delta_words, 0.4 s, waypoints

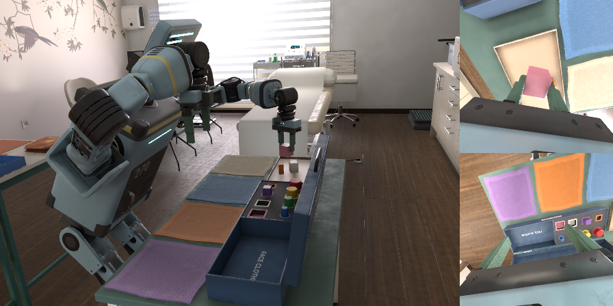R -104 286 1049, 0 100 0, 29 0 96, 110. L 198 501 1517, 0 100 1, -71 -1 70, 41. Base. Camera 654, -2 32 95, 100 7 0

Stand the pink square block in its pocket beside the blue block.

R right 0 tipaway 0 L left 55 down 1 near 146 cw 24 tipleft 1 close 6 B500500500
